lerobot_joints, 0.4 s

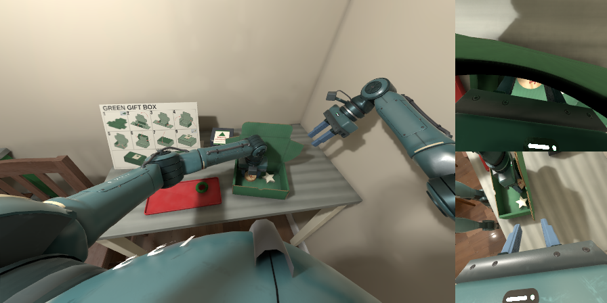R joints 71 29 -50 51 88 -96 -77, 598 -207 1000, -5 50 -86, 100 9 -1, 40. L joints 58 4 -76 59 51 -79 60, 536 0 800, 14 0 -99, 10 -100 1, 53. Torso joints 436. Base. Head 12 45. Camera 109 17 1366, 69 15 -71, 21 -98 0
{"right_j1.pos": 70.7, "right_j2.pos": 28.7, "right_j3.pos": -50.0, "right_j4.pos": 51.5, "right_j5.pos": 87.8, "right_j6.pos": -96.3, "right_j7.pos": -77.0, "right_grip.pos": 37, "left_j1.pos": 58.3, "left_j2.pos": 3.6, "left_j3.pos": -75.7, "left_j4.pos": 59.1, "left_j5.pos": 50.5, "left_j6.pos": -78.6, "left_j7.pos": 60.1, "left_grip.pos": 48, "t1.pos": 436.0, "forward.pos": 0.0, "left.pos": 0.0, "turn_left.pos": 0.0, "pan.pos": 12.0, "tilt.pos": 45.1}

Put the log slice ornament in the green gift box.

{"right_j1.pos": 70.7, "right_j2.pos": 28.7, "right_j3.pos": -50.0, "right_j4.pos": 51.5, "right_j5.pos": 87.8, "right_j6.pos": -96.3, "right_j7.pos": -77.0, "right_grip.pos": 37, "left_j1.pos": 58.3, "left_j2.pos": 3.6, "left_j3.pos": -75.7, "left_j4.pos": 59.1, "left_j5.pos": 50.5, "left_j6.pos": -78.6, "left_j7.pos": 60.1, "left_grip.pos": 59, "t1.pos": 436.0, "forward.pos": 0.1, "left.pos": -0.1, "turn_left.pos": 0.0, "pan.pos": 12.1, "tilt.pos": 45.1}
